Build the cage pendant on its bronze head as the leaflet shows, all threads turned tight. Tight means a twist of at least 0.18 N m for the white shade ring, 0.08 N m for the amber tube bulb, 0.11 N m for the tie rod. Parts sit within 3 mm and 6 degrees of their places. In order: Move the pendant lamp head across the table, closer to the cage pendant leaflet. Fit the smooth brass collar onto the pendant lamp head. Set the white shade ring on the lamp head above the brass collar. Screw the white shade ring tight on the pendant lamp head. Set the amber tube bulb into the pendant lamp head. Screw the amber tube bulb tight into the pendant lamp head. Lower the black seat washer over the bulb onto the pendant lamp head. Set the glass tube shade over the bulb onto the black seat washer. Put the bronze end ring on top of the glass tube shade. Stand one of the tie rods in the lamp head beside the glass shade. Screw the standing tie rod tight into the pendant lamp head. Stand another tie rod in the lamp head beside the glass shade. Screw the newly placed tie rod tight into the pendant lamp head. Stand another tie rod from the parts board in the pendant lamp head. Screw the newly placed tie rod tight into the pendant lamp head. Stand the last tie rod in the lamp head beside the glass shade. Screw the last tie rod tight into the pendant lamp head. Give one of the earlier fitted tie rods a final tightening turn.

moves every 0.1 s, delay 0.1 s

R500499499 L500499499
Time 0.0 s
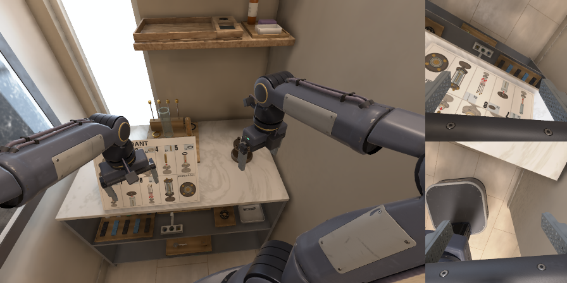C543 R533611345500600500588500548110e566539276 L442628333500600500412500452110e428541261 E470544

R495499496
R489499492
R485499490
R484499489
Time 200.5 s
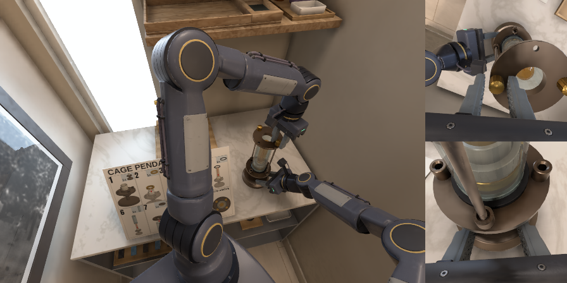C550 R553694359453570554575500566050e595605267 L554629355500600500429500570027e487541327 E554550

L500500499500443500500
L500500499500441500500
L500499499500443500500
L500499499500443500500
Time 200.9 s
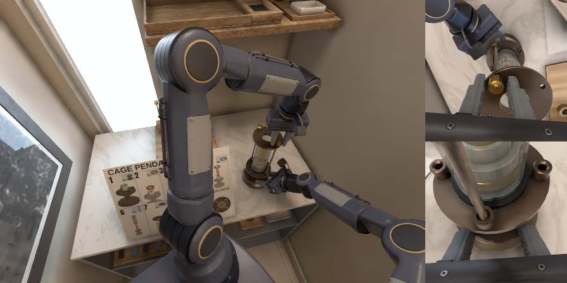C550 R553694359453570554575500566050e595605267 L554630355500600500400500500027e489540326 E554550

L499499499500443500500
L499499499500441500500
L500500499500455500497e501500499
L500500500500479500500
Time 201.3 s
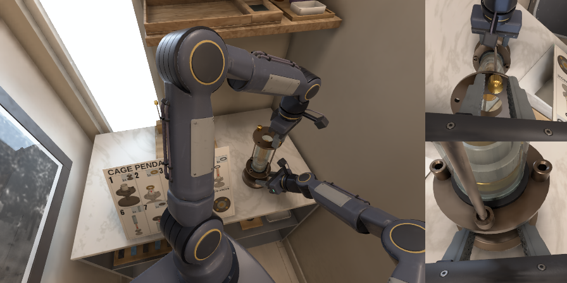C550 R553694359453570554575500566050e595605267 L554630355500600500433500426027e490539323 E554550

L499499500500494500497
L500499499500500500497
L500499499500501500497
L500499499501500500497
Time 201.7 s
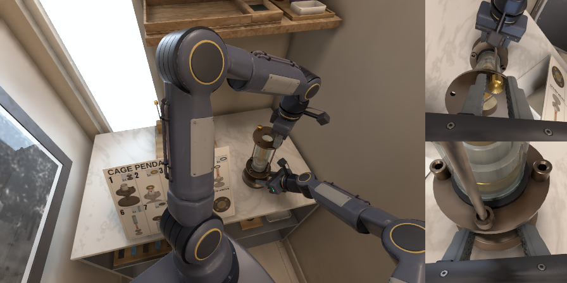C550 R553694359453570554575500566050e595605267 L554629355500600499441499419024e490539324 E554550

hold
L499500499500500500497
hold
L500500499500500500497
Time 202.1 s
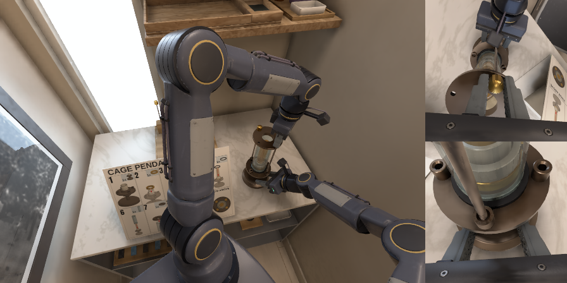C550 R553694359453570554575500566050e595605267 L554629355500600500441500419018e490539323 E554550

hold
L500499499500500500497
L500499499500513500497
L500499499500537500497
L500499499500553500497
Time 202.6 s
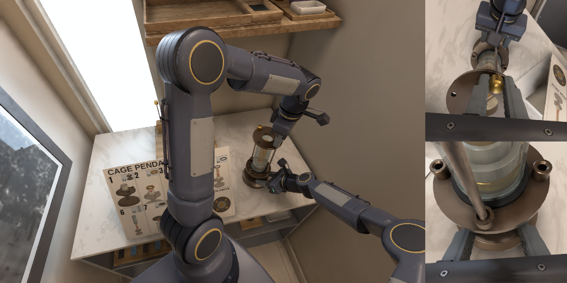C550 R553694359453570554575500566050e595605267 L554629355500600500435500424017e490539324 E554550

L500499498500558500497
L500499498500558500497
L500499498500557500497
L500499499500557500497
